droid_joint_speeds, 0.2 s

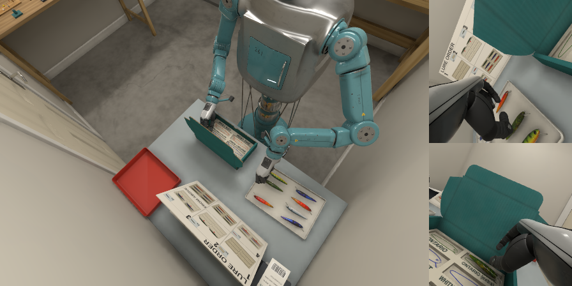R joints 2 20 -34 111 -15 -35 50, 455 -69 83, 44 35 -83, 87 6 49, 8, tips 15 30 125, 15 64 126, 7 43 74. L joints 32 47 -51 113 12 -81 48, 457 285 79, -1 29 -96, -100 -1 0, 13, tips 17 -27 106, 17 -67 108, 6 -43 74. Torso joints 405. Base. Camera 719 345 1005, -23 -34 -91, -67 73 -11

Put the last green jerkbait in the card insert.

[0.00, 0.00, 0.00, 0.00, 0.00, 0.00, 0.00, 0.91, 0.000, 0.000, 0.000, 0.000, 0.000, 0.000, 0.000, 0.000, 0.000, -0.10, -0.13, 0.00, -0.16, -0.22, -0.10, 0.29, 0.86, 0.000, 0.000, 0.000, 0.000, 0.000, 0.000, 0.000, 0.000, 0.000, 0.000, 0.000, 0.000, 0.00]
